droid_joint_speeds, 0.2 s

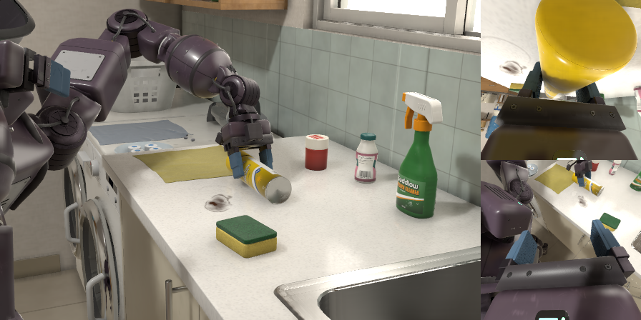R joints 113 44 3 140 -74 86 21, 456 -57 1188, -1 92 -40, 99 7 14, 94. L joints 89 133 -59 123 -50 47 -35, 605 434 944, 32 -32 -89, 70 71 -1, 56. Torso joints 50. Camera 1045 -734 1330, -36 89 -28, 93 38 1

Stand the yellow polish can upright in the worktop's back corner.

[0.02, 0.00, 0.00, 0.00, 0.00, 0.00, 0.01, 0.00, 0.10, 0.05, 0.37, -0.17, -0.08, 0.66, -0.01, 0.51, -0.001]
